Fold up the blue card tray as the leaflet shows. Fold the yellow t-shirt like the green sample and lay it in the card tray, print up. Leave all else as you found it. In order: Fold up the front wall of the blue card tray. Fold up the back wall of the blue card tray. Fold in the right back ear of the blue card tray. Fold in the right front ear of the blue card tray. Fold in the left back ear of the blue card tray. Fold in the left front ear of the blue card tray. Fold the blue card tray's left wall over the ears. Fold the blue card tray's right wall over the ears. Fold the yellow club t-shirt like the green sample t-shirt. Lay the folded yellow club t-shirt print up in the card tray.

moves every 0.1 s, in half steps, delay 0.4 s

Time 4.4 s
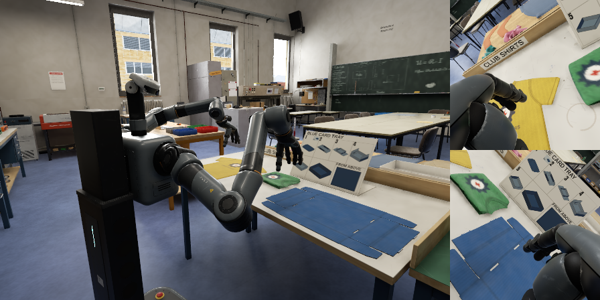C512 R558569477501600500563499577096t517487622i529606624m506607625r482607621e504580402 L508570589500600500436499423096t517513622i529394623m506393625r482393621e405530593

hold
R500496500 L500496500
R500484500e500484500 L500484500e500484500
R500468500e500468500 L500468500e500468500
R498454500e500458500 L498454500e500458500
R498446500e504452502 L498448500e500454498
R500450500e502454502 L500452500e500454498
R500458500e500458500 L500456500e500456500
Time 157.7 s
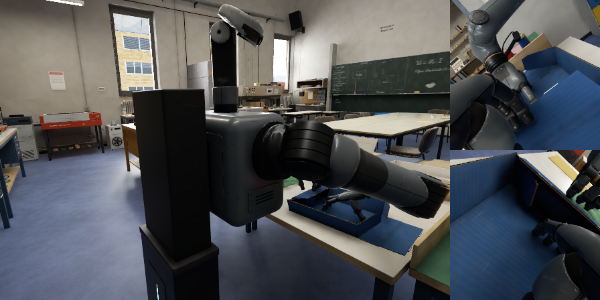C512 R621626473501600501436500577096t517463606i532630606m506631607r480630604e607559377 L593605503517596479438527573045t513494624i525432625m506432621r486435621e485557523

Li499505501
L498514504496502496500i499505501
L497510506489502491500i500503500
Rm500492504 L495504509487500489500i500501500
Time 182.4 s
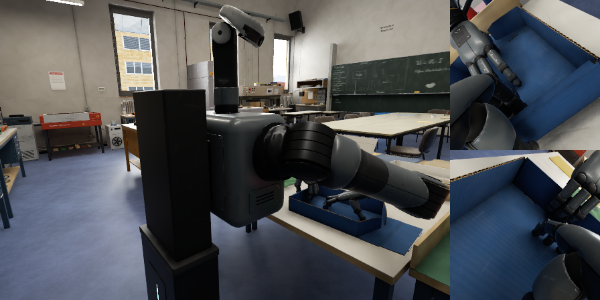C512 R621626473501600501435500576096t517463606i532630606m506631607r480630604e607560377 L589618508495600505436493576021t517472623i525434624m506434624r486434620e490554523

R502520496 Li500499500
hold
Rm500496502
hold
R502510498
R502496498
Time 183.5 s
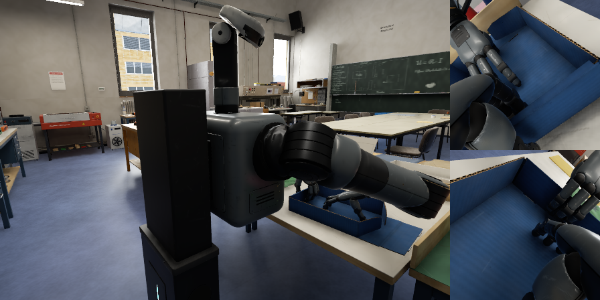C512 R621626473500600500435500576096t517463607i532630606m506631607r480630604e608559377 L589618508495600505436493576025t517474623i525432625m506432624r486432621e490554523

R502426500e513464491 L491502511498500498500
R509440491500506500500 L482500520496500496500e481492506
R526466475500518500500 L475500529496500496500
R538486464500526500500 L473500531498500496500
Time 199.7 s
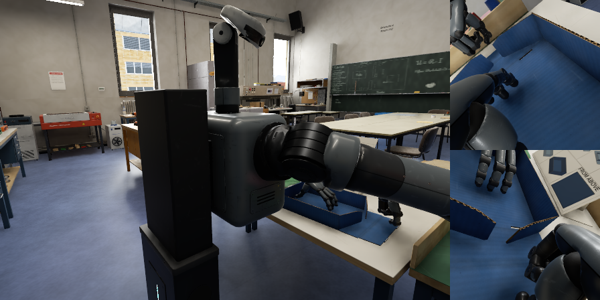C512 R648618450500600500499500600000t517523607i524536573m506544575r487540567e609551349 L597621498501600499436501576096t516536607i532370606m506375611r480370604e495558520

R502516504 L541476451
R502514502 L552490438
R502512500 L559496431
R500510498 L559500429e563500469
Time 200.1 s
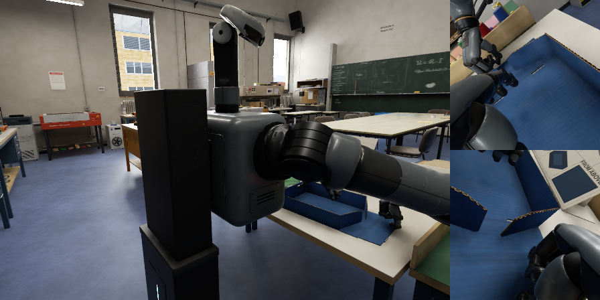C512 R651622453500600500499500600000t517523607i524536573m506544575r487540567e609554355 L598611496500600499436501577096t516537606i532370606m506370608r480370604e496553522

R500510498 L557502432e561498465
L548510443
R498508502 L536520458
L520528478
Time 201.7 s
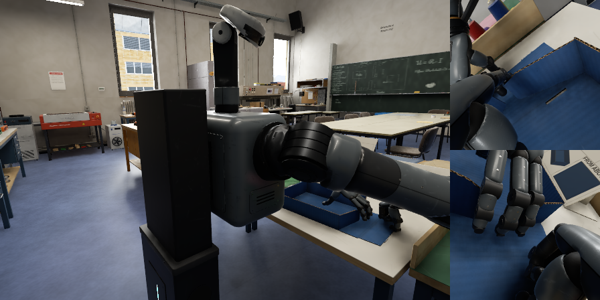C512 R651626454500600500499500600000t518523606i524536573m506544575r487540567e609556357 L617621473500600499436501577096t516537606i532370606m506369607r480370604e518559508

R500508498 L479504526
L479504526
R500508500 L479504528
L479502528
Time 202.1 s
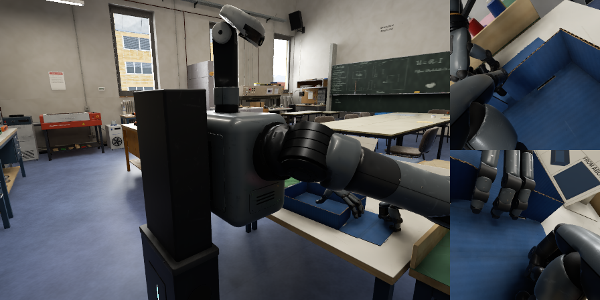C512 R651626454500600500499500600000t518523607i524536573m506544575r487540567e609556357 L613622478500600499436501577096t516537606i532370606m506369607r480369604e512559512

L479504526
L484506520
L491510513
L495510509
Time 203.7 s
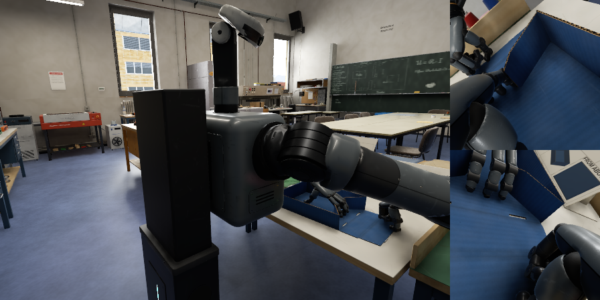C512 R651626453501600500499500600000t517524606i524536573m506544575r487540567e609556357 L604626489501600499436502577096t516537606i532370606m506368606r479369604e503560516

R500504500 Lm500502502
R502500498 Lm500502503r500500501
R502496498
R504494496 Lm500503503
R507494493
R513498487
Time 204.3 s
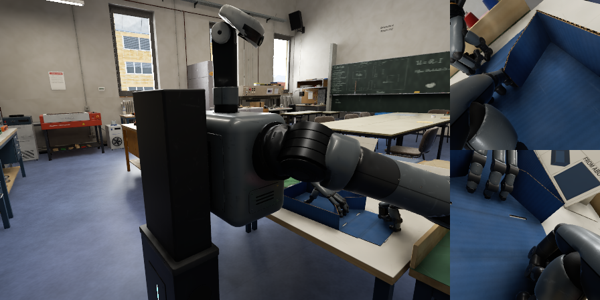C512 R651625453500600500499500600000t517523607i524536573m506544575r487540567e609556357 L604626489502600499436502577096t517537606i532370606m506368606r479369604e503560516

R514502484 Lm500503503
R514504484
R511508489
R507514493 Lm500504503r500501499
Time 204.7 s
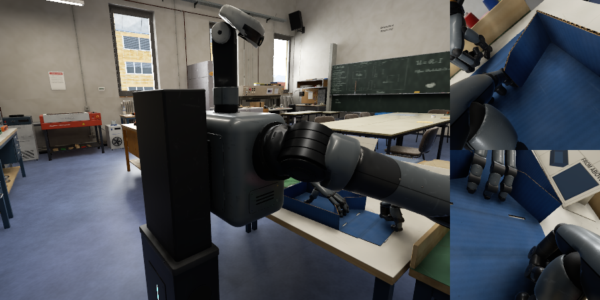C512 R651624452500600500499500600001t517523607i524536573m506544575r487540567e609555355 L604626489502600499436502577096t517537606i532370606m506368607r479369604e503560516

R506514497
R504510500
R502508502 Lr500499500
R500510502
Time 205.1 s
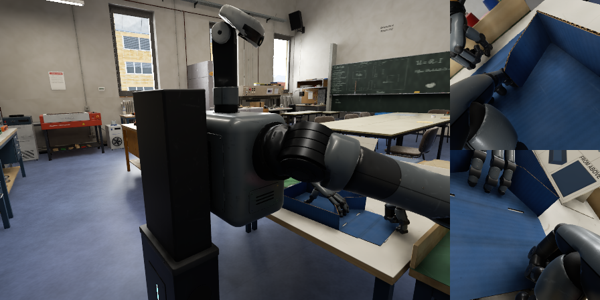C512 R654625449500600500499500600001t517523607i524536573m506544575r487540567e608555354 L604626489502600499436502577096t517537606i532370606m506368607r479369604e503560516

R498510504 Lt499499501
R495510509
R493508513 Lm500505503
R493508513
R493508511
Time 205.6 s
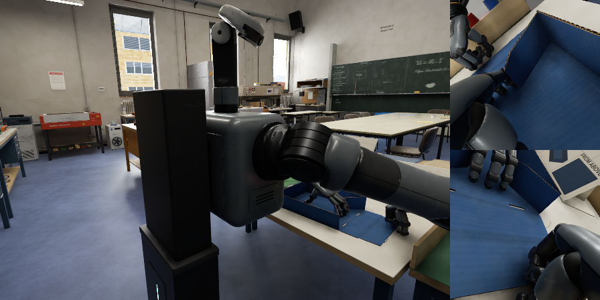C512 R654626448501600500499500600001t517522607i524536573m506544575r487540567e608556354 L604626489502600499436502577096t517537606i532370606m506368607r479369604e503560516

R495508509
R495508507 Lt500499501
L498516502r500501500
R497510506
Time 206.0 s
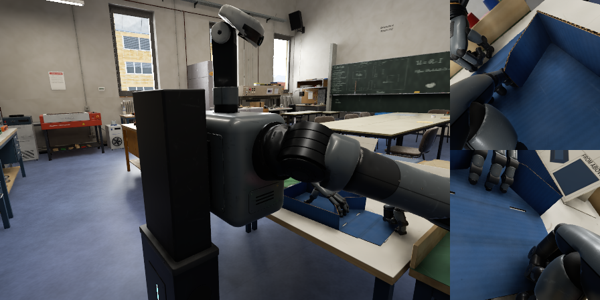C512 R653626450501600500499500600001t517523607i524536573m506544575r487540567e608556355 L604626489502600499436502577096t517537606i532370606m506368607r479369604e503560516

hold
Lm500505504
R497506506 Lr500500501
R497504506
R497502506 Lm500506504
R497500506e502492498
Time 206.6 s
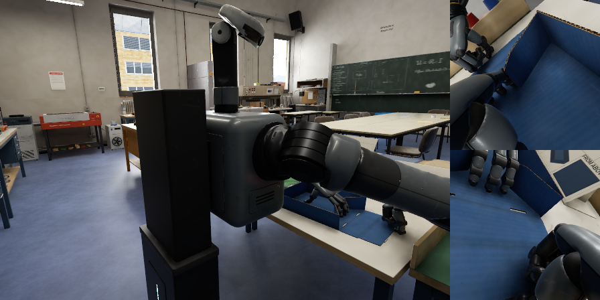C512 R652626450501600500499500600001t515522607i524536573m506544575r487540567e608556355 L604626489502600499436502577096t517537606i532370606m506368607r480370604e503560516

R497498506
R497496506
R497492506
R498490504 L500516500r500500499
R498488504
R497490506 Lm500506504r500499499
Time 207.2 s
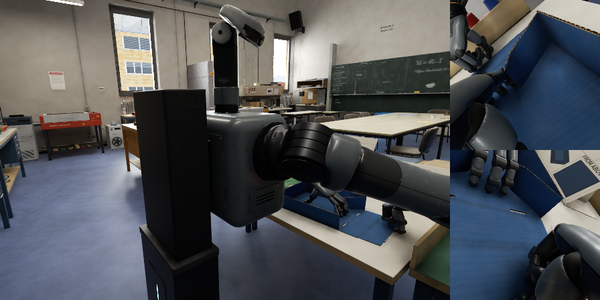C512 R652626450501600500499500600002t515521608i524536573m506544575r487540567e609555355 L604626489502600499436502577096t517537606i532370606m506368607r480370604e503560516

R499494506
hold
hold
hold
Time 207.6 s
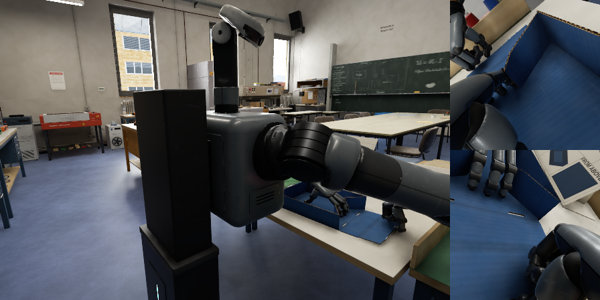C512 R652624451501600500499500600002t515521608i524536573m506544575r487540567e609554354 L604626489502600499436502577096t517537606i532370606m506368607r480370604e503560516

R497494506 Lm500507504r500501501
R497488506
R497484506
R497484506
R497484508
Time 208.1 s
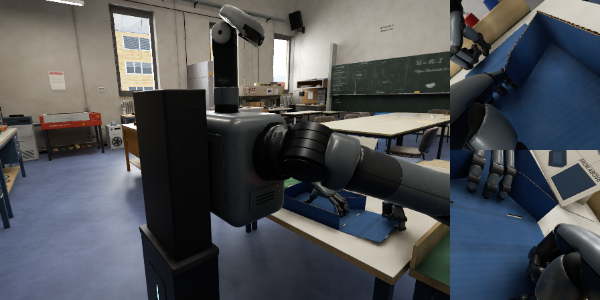C512 R652623451501600500499500600002t515521608i524536573m506544575r487540567e609554354 L604626489502600499436502577096t517537606i532370606m506369607r479369603e503560516

R495484509
R495484509
R495484509
R495484511 Lr500499500
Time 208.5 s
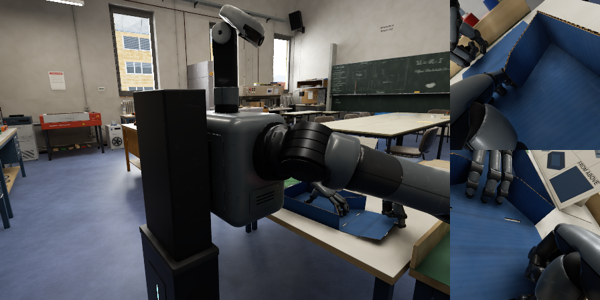C512 R652620451501600500499500600002t515521608i524536573m506544575r487540567e609553353 L604626489502600499436502577096t517537606i532370606m506369607r480370604e503560516

R495482511 L498516502
R499482506 L498516500
R497482508502500500500
R495482511504500502500 Lr500501500
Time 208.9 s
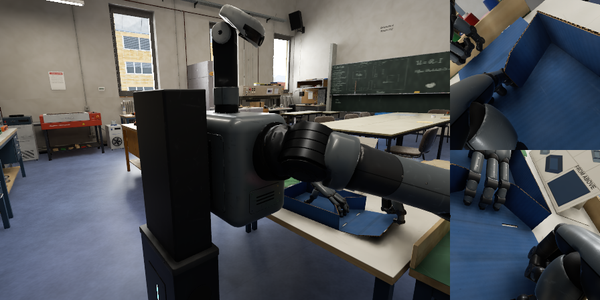C512 R651616452500600500499500600002t516522608i524536573m506544575r487540567e610552353 L604626489502600499436502577096t517537606i532370606m506369607r480370604e503560516

R495482511
R495482509502500500500
R495480511504500500500
R491482513506500501500 Lt499498501
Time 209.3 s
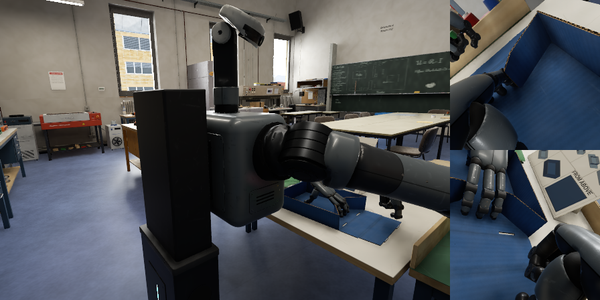C512 R650612453500600501499499600001t517522607i524536573m506544575r487540567e610550353 L604626489502600499436502577096t517537606i532370606m506369607r479368604e503560516

R490484515506500501500
R490486515504500500500
R490484517506500499500
R488484517506500501500
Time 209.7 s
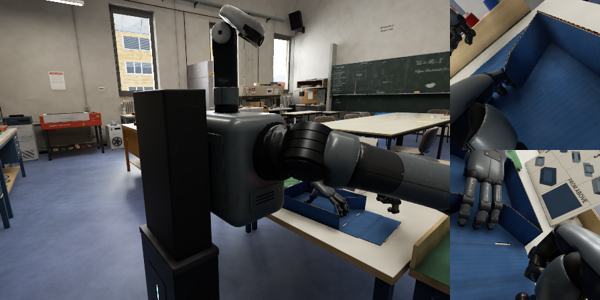C512 R648608456500600503499497600001t517522607i524536573m506544575r487540567e610549352 L604626489502600499436502577096t517537606i532370606m506369607r480369604e503560516

R488484517506500501500
R488486519506500501500
R486490520506500499500e502496502
R484494522506500499500e502496504 Lt500498502i500499500
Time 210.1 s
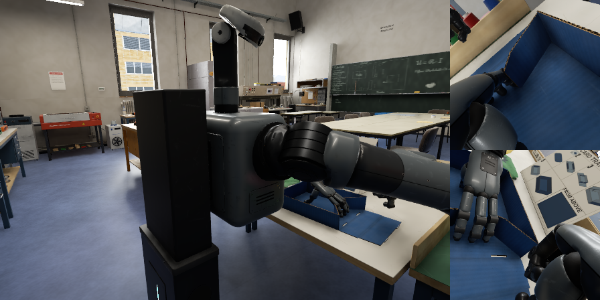C512 R645604459500600508499492600001t517522607i524536573m506544575r487540567e610549352 L604626489502600499436502577096t517537606i532370606m506369607r480369604e503560516

R486492522506500501500
R484494522506500501500
R486494520506500499500
R491498513 Li500501500
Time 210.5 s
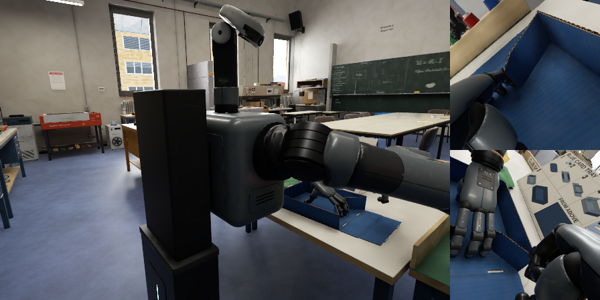C512 R642600463500599512499488599001t517522607i524536573m506544575r487540567e610548352 L604626489502600499436502577096t517537606i532370606m506369607r480369604e503560516

hold
hold
hold
R517514486496500500500 Lt500498502
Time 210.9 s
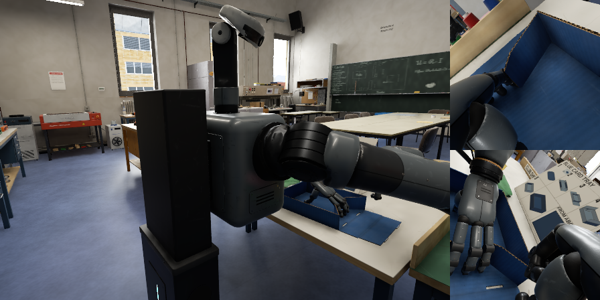C512 R638598467500599517499483599001t517522607i524536573m506544575r487540567e610549352 L604626489502600499436502577096t517537606i532369606m506369607r480369604e503560516

R529526471492500501500
R534532464492500501500
R532534464492500501500
R532534464490500501500
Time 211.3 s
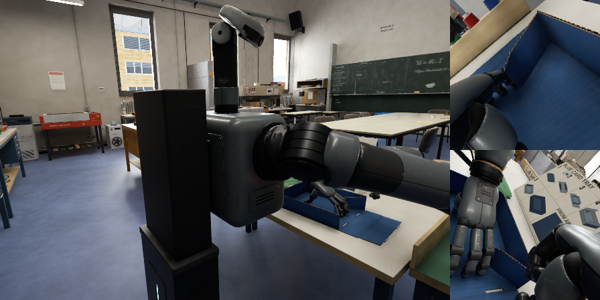C512 R638598468500599517499483599001t517522607i524536573m506544575r487540567e610549353 L604626489502600499436502577096t517537606i532370606m506369607r480369604e503560516

R531532469490500501500
R527534473492500499500 Lm500507505
R522538478492500501500
R520538480492500501500
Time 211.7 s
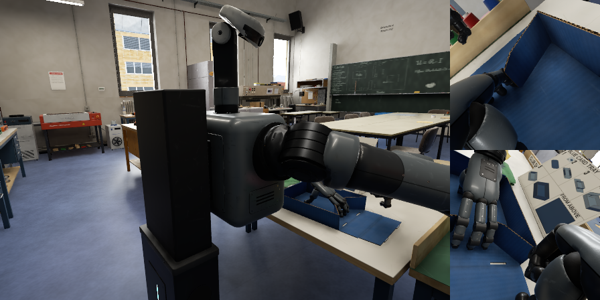C512 R644604460500599512499488599001t517522607i524536573m506544575r487540567e610549351 L604626489502600499436502577096t517537606i532370606m506369607r479369604e503560516

R520538480494500501500 Lt501498502
R520540480494500499500
R520538482494500499500 Lm500507504
R513534489
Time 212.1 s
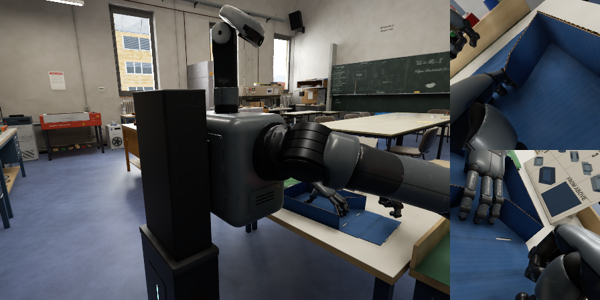C512 R650612453500600505499495600001t517522607i524536573m506544575r487540567e609551351 L604626489502600499436502577096t517537606i532370606m506369608r479369604e503560516

R506530497 Lt500498502
R502528500e501504508
R502526502
R502520502
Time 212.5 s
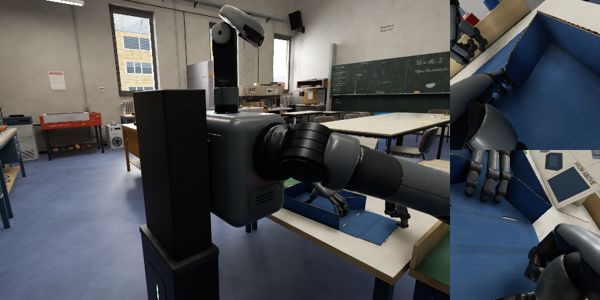C512 R654620449500600500499500600001t517522607i524536573m506544575r487540567e609553352 L604626489502600498436502577096t517537606i532370606m506369608r480369604e503560516

R502514502
R502508502
R500508502
R498508504 Lm500507503
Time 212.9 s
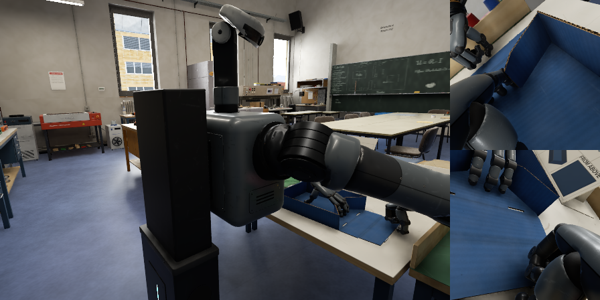C512 R654625448500600500499500600001t517522607i524536573m506544575r487540567e609554354 L604626489502600498436502577096t517537606i532370606m506369608r480369604e503560516

R495508509
R495508511
R495508511 L498516502
R493508509
R493508509
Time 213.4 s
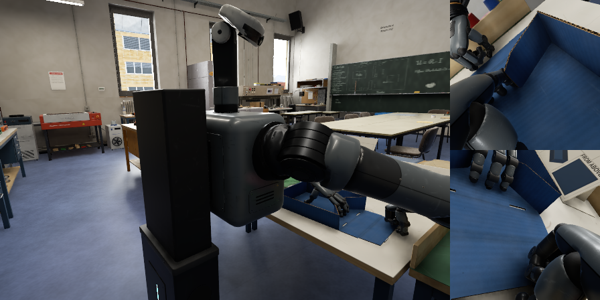C512 R654626448501600500499500600001t517522607i524536573m506544575r487540567e609555354 L604626489502600499436502577096t517537606i532370606m506369608r480369604e503560516

hold
Lm500507505
hold
Lt500497502
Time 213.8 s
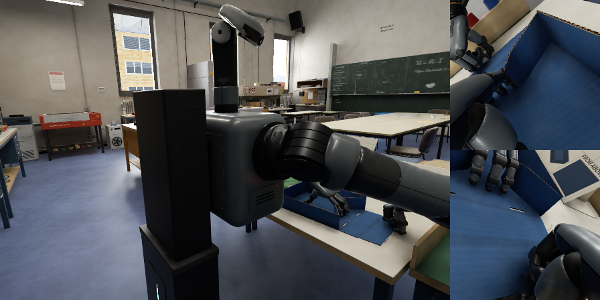C512 R653626450501600500499500600001t517523607i524536573m506544575r487540567e609555355 L604626489502600499436502577096t517537606i532370606m506369607r479369604e503560516

hold
R498506504 Lm500508504
R498502504
R498500504
R498498504
R498498504
R498496502 L498516500m500508505
R498494504
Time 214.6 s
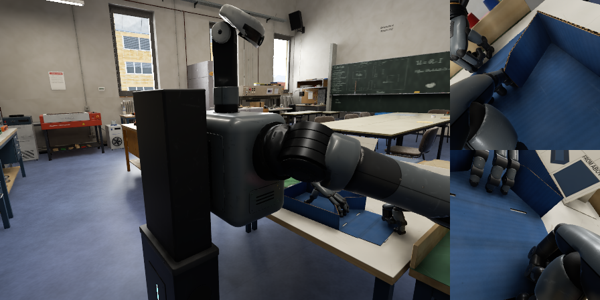C512 R652626450501600500499500600001t516522607i524536573m506544575r487540567e609555355 L604626489502600499436502577096t517537606i532370606m506369607r479369604e503560516

R498492504
R500492504
R500492504 Li500499500
R500492504
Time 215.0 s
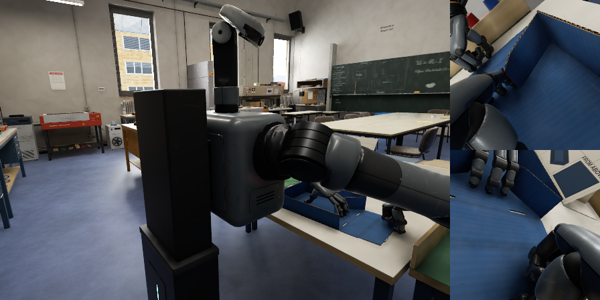C512 R652625450501600500499500600001t516522608i524536573m506544575r487540567e609555354 L604626489502600499436502577096t517537606i532370606m506369607r479369604e503560516

R500492502
R498492504
R498492504 Li500501500
R498492504
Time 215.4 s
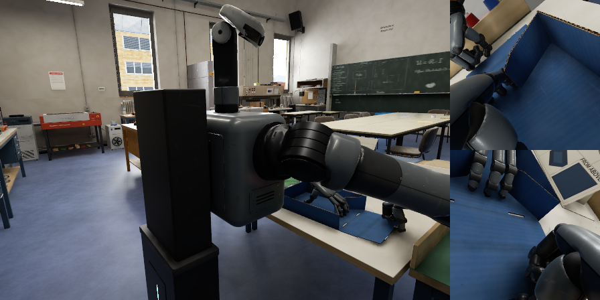C512 R652624451501600500499500600002t516522608i524536573m506544575r487540567e609554354 L604626489502600499436502577096t517537606i532370606m506369607r479369604e503560516

R498492504
R498492504
R500492504
hold
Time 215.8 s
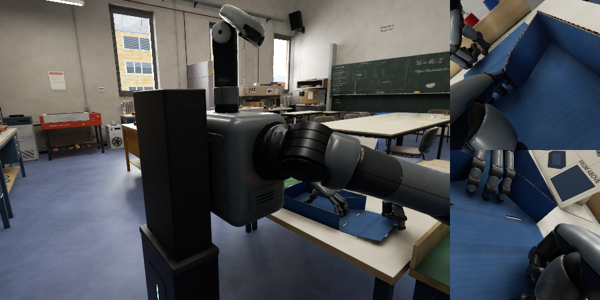C512 R652622451501600500499500600002t516522608i524536573m506544575r487540567e609554354 L604626489502600499436502577096t517537606i532369606m506369607r479369604e503560516

R500500502
Lt499497503
R500502502
hold
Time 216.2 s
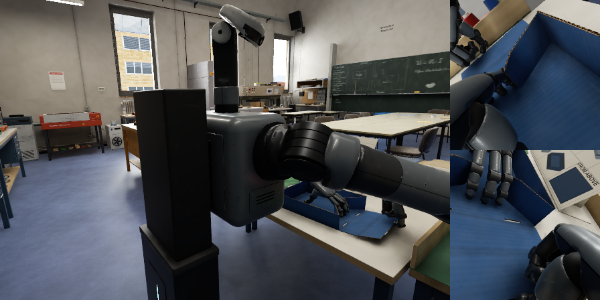C512 R652620451500600500499500600002t516522608i524536573m506544575r487540567e609553353 L604626489502600499436502577096t517537606i532370606m506369607r479369604e503560516

R498496504
R498490504
R499486506 Lm500507505
R497488506
R497488506
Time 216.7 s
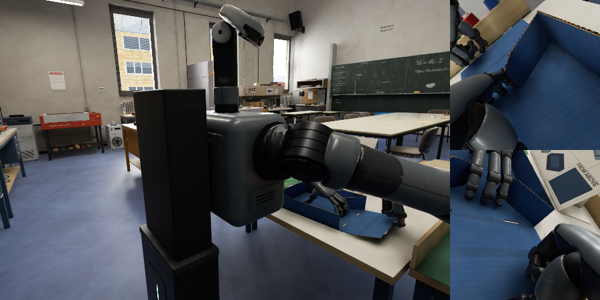C512 R652619451500600500499500600001t516522608i524536573m506544575r487540567e609553353 L604626489502600499436502577096t517537606i532370606m506369607r479369604e503560516

R497488506
R497486508 Lt500497502
R497486508
R495486509
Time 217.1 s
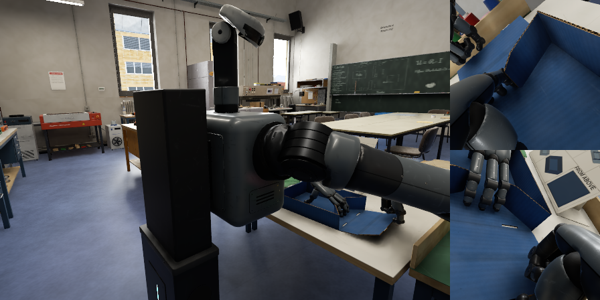C512 R651616452500600500499500600002t516522608i524536573m506544575r487540567e609552353 L604626489502600499436502577096t517537606i532370606m506369608r479369604e503560516

R495486509
R495484511 Lt500497503m500507504
R495486511
R495486511
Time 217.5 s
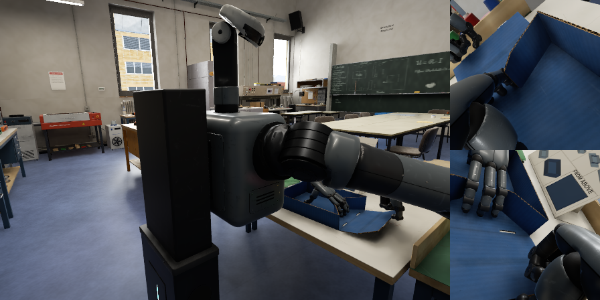C512 R650613453500600500499500600002t516522608i524536573m506544575r487540567e610551353 L604626489502600498436502577096t517537606i532370606m506369608r479369604e503560516

R495486511502500500500
R493486513 L498518502
R491488513502500502500
R491488513504500502500
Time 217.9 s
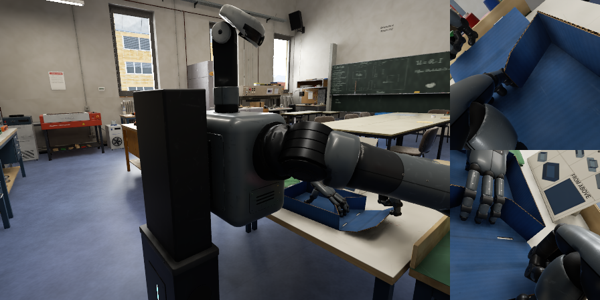C512 R649610454500600500499500600002t516521608i524536573m506544575r487540567e610550353 L604626489502600498436502577096t517537606i532370606m506369608r479369604e503560516

R493488513 Lm500507504
R495494511
hold
hold
